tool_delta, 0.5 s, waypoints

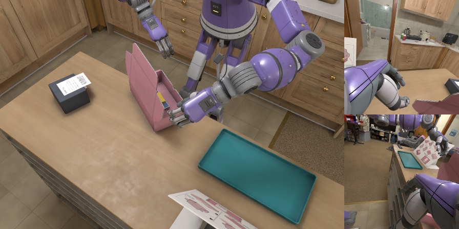R -27 725 930, 25 96 13, 44 1 -90, 83, tips 15 -2 125, 21 95 126, 4 95 126, -13 97 121. L 12 646 527, -56 72 41, 59 0 81, 27, tips 15 -26 124, 21 -68 125, 4 -68 125, -12 -69 122. Base. Camera 864, 0 79 62, 100 0 0

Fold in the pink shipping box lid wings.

R507543528504478492501t500500500i500500500m500500500r500500500 L500500500t500500500i500500500m500500500r500500500 B500500500
